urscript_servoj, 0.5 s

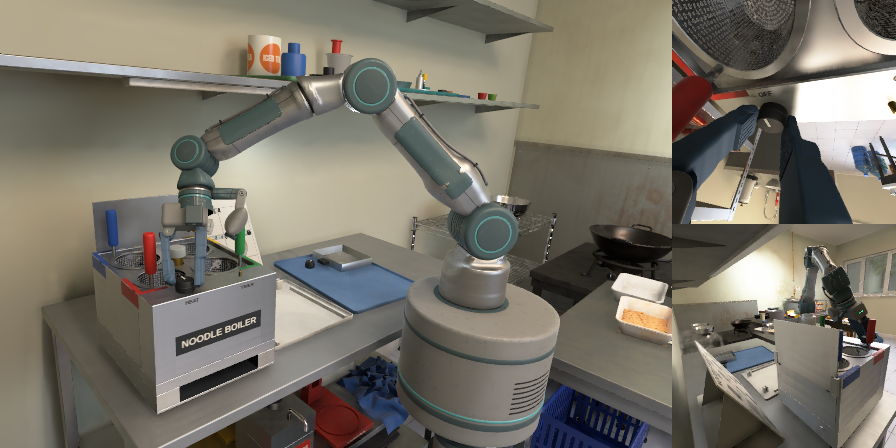R joints -66 40 82 34 67 -114, 166 614 256, -50 15 -85, -29 -96 0, 33. Torso joints 196. Base. Camera -630 805 602, 82 -51 -27, -51 -86 6
servoj([-1.1462, 0.6911, 1.4264, 0.6005, 1.1755, -1.9846])
rq_move(162)
set_torso([0.196])
set_base([0.000, 0.000, 0.0000])

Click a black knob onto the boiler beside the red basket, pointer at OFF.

servoj([-1.1480, 0.6839, 1.4284, 0.5954, 1.1813, -1.9850])
rq_move(133)
set_base([0.000, 0.000, -0.0001])
